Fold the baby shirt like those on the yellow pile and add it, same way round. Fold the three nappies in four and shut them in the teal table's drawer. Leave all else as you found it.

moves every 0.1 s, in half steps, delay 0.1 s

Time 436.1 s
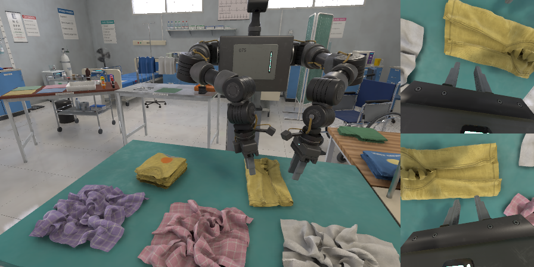C522 R545605422521598499503498400034e492520468 L579606416479598501506500600034e632522459

R495504485
R499502494
hold
hold
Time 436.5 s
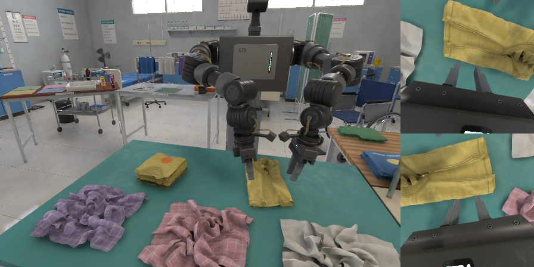C522 R544607419521598499494500400034e496521467 L578606416479598501506500600034e631522459

hold
R503498508498494500500
R509496515496488501500
R514494524496480501500
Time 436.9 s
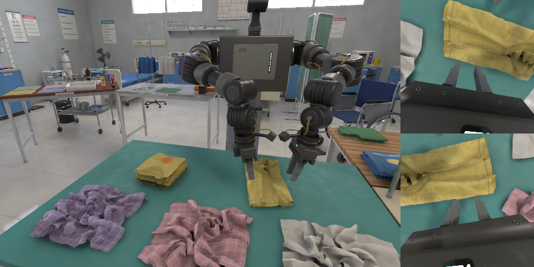C522 R544607419521598499496500400034e495521467 L578606416479598501506500600034e631522459

R515492528494474501500
R518492534494470501500
R520492537494466501500
R523494541494462501500e494480499
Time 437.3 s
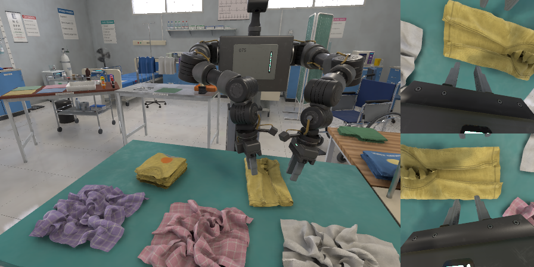C522 R547605425520598498513496401034e492520468 L578606416479598501506500600034e631522459

R523494543492460501497e492484499
R524492545492460501500e494484499
R524492545492458503500
R523492543492458503500
